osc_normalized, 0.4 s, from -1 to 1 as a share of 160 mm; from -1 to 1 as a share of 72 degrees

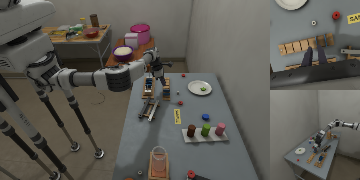R 707 386 80, 33 6 -94, 21 -98 1, 16. Base. Camera 859 -423 736, -31 69 -65, 94 34 -9

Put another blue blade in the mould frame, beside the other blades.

[0.065, -0.005, -0.080, 0.003, 0.004, 0.000, 0.70, 0.000, 0.000, 0.000]
